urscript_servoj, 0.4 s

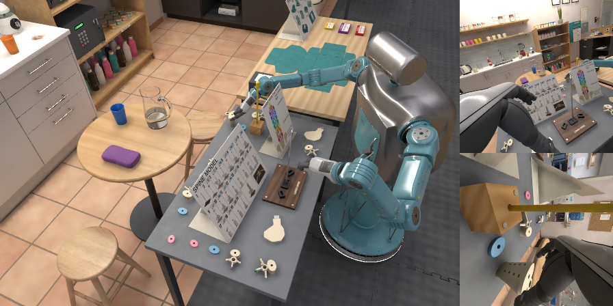R joints 40 49 -22 82 62 -40 -69, 657 -422 808, 60 -37 -71, 53 85 1, 58, tips 15 -3 124, 16 96 125, 6 44 74. L joints 76 52 -12 89 101 -105 9, 492 310 1116, -21 -43 -88, -81 57 -9, 96, tips 15 12 123, 21 -106 124, 4 -106 125. Torso joints 218. Base. Camera 871 1022 1988, -8 -70 -71, -99 15 -4
servoj([0.6996, 0.8548, -0.3903, 1.4303, 1.0792, -0.7058, -1.2093]) # right
rq_move(101) # right
set_thumb([0.015, -0.003, 0.124]) # right
set_index([0.016, 0.096, 0.125]) # right
set_middle([0.006, 0.044, 0.074]) # right
servoj([1.3207, 0.9059, -0.2052, 1.5619, 1.7609, -1.8265, 0.1513]) # left
rq_move(0) # left
set_thumb([0.015, 0.012, 0.123]) # left
set_index([0.021, -0.106, 0.124]) # left
set_middle([0.004, -0.106, 0.125]) # left
set_torso([0.218])
set_base([0.000, 0.000, 0.0000])

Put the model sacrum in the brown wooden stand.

servoj([0.7545, 0.8014, -0.4149, 1.2825, 1.1367, -0.6696, -1.3325]) # right
rq_move(148) # right
set_thumb([0.015, 0.010, 0.124]) # right
set_index([0.016, 0.082, 0.125]) # right
